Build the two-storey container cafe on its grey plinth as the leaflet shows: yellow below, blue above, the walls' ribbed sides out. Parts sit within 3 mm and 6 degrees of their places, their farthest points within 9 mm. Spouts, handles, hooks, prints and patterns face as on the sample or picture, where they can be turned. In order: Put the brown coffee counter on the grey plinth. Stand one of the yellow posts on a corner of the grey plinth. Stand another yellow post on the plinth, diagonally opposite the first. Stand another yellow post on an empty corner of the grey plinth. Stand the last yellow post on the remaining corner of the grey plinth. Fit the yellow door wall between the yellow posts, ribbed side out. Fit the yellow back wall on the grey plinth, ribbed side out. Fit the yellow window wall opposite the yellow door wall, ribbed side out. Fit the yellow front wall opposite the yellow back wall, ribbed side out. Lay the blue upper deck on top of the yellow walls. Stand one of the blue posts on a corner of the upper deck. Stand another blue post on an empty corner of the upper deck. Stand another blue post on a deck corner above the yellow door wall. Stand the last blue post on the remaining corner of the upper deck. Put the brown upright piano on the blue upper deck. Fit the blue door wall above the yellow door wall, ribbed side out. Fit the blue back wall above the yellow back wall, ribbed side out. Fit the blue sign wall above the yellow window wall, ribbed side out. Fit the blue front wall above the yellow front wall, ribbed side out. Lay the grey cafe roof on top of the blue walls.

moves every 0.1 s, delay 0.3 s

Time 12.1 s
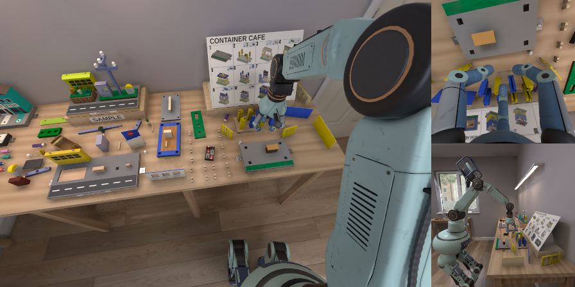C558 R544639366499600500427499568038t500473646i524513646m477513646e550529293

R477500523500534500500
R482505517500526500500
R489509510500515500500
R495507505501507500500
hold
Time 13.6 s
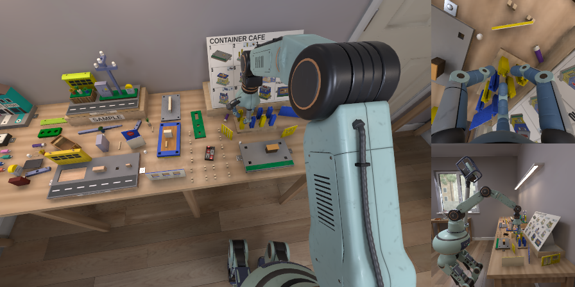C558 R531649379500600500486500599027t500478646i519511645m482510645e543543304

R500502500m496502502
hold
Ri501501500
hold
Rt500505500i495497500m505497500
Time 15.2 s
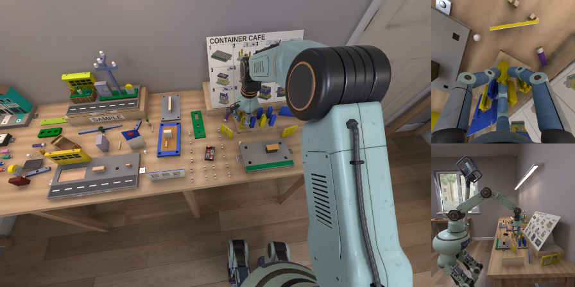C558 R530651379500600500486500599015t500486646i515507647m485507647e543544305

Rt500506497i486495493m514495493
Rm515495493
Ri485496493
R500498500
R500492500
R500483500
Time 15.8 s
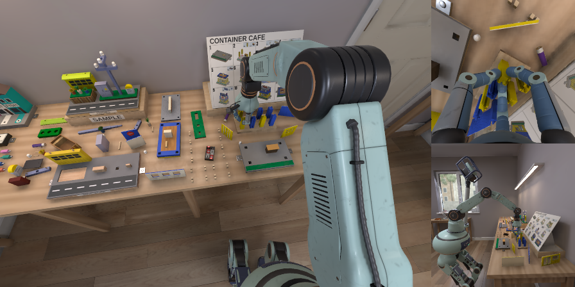C558 R530651379500600500486500599014t500487645i514506647m486507647e543544305

R500469500
R500458498i485496493m515496493
R501455488
R503459476
R505473462500499500500
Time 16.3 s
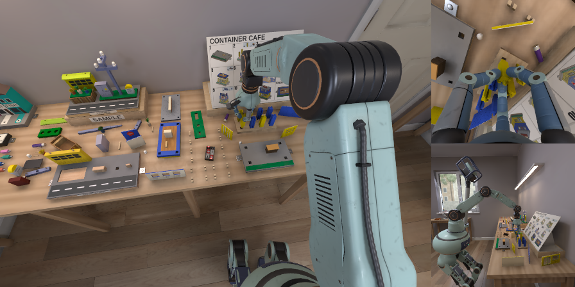C558 R530638379500600501486499599014t500487645i514507647m485507647e543538301

R506488450501499500500
R506497445
R505500445501500500500
R505504446
R506510450501499499500t500504498i484497493m516497493
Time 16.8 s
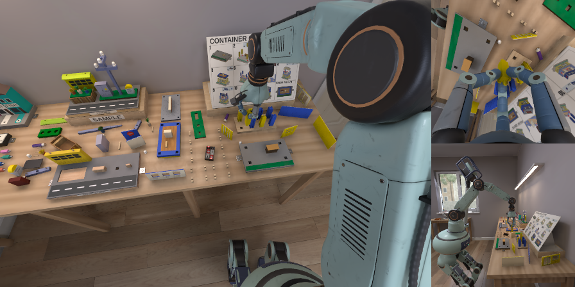C558 R533626360500600503486497599014t500487645i514507647m486507647e546520282

R505526462
R502540478
R501538491
R500528497i484497492
R500514499
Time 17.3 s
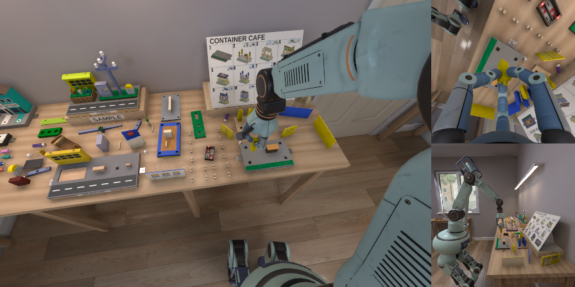C558 R535637335501600505484495599014t500487645i514507647m486507647e548513272

hold
Rt500503498
Rt500503499
R500500500
R500503499502500500500m516497492
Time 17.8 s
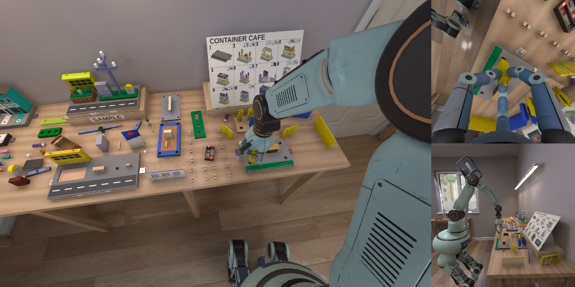C558 R535645334501600504484496599014t500487645i514507647m486507647e547516276

R499505498504500500500t500503499
R499504499
R500503500
R500504500
R500504500
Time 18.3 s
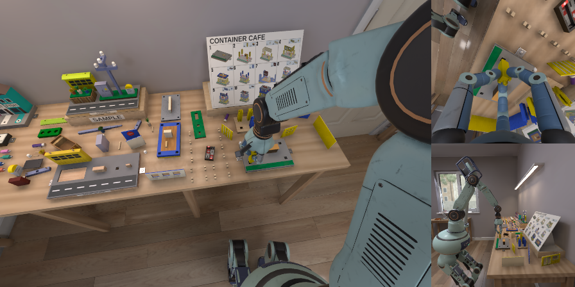C558 R535646333501600508484492598014t500487645i514507647m486507647e547516276

R500504500
R500505500t500502499
hold
Rt500506497i487493494m513493494
hold
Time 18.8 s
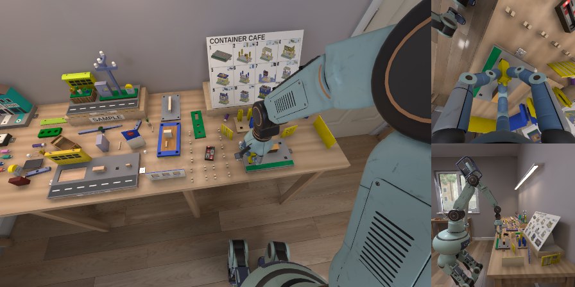C558 R535648333501600508484492598013t500487645i514507646m486507646e547516277

Ri487494494
R500501499i486496494m514496494
R500496499
R500490500i486496493m514498494
R500492500i485496493
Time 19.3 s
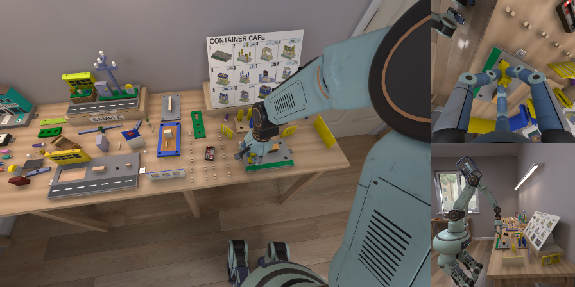C558 R535648333501600508484492598012t500489645i514505646m486504646e547516277

Rt500504498m514498494
hold
Rm515499494
hold
R501503500500501501500
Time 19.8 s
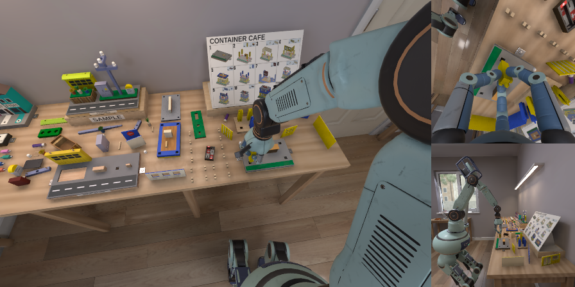C558 R535646333501600508484492598011t500489645i514506646m486505646e547515275

R501506499501503502500t500503498m515498493
R501506499i485497493
R500504499
R499503500
R499503501t500502499
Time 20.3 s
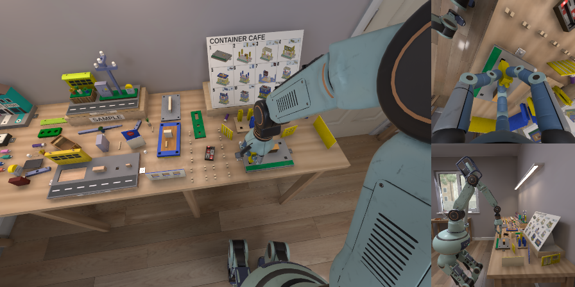C558 R535647333499600509487491599011t500489644i514506646m486506646e547516276

R500504501
R500504500m515499493
hold
hold
R501502500i484497492
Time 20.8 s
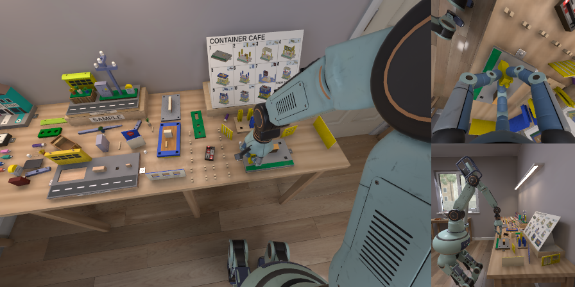C558 R535649333499600509487491599011t500489644i514506646m486505646e547517277

hold
R500502500t500501500
R500505499501502500500
R500507499502503501500m516499493
R500508499
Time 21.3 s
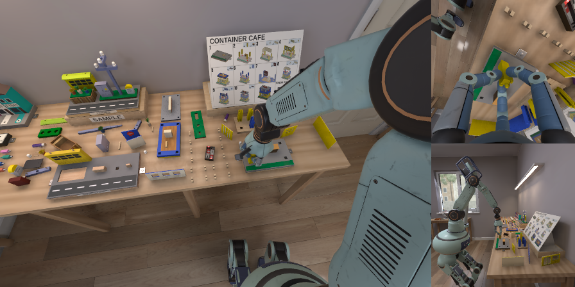C558 R535649333499600509487491599011t500489644i514506646m486506646e547517278

R500508499500501500500
R500508500
R500506500t500501500i484498493
hold
hold
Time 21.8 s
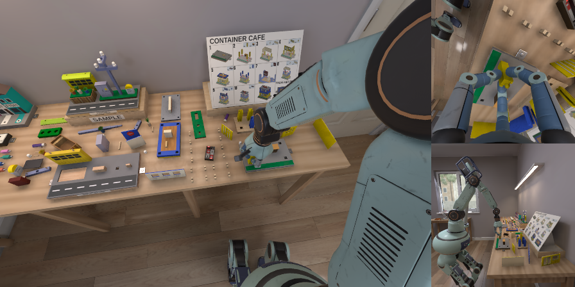C558 R535652333499599511490489599011t500489645i514505646m486506646e547518279

Rt500500499i492499497m508499497
Rt500500499i499500500m501500500
Rt500498500i502501500m498501500
Rt500496500i503502500m497502500
Rt500491501i505505500m494505500
R500501500t500491501i506507500m494506500
Rt500493502i503505501m496504501
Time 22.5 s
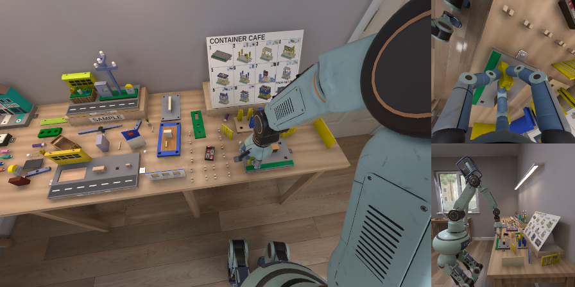C558 R535653333499599511490489599016t500487645i517506646m484506646e547518280

Rm499502501
Rt500498501
hold
hold
R500488500
R500475501
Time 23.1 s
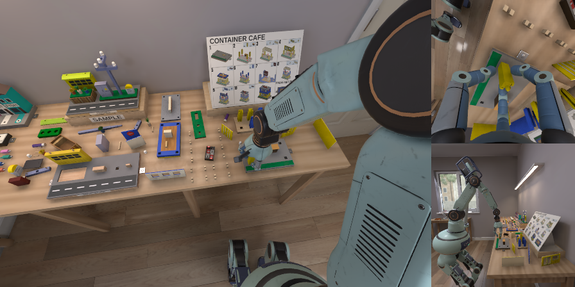C558 R535653333499599511490489599031t500477647i521512647m480511647e547518280

R500462504500504500500
R499456511499509500500
R496466527498520500500
R495481541498530501500
R494496548497535501500
